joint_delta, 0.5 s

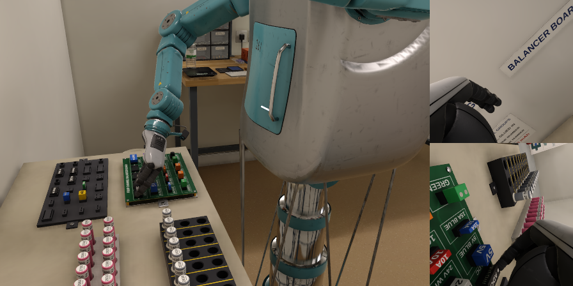R joints 61 48 -112 108 -3 -20 21, 385 -125 36, 53 1 -85, 1 100 1, 16, tips 15 25 124, 15 67 126, 7 44 65. L joints 99 -4 -56 73 48 -109 59, 517 -36 506, 0 0 -100, -100 0 0, 96, tips 15 12 123, 21 -106 124, 4 -106 125. Torso joints 445. Base. Camera 397 654 476, -23 -89 -39, -97 25 0

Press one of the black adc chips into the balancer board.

R496499501493493510496485t501507499i501493499m500500500 B500500500
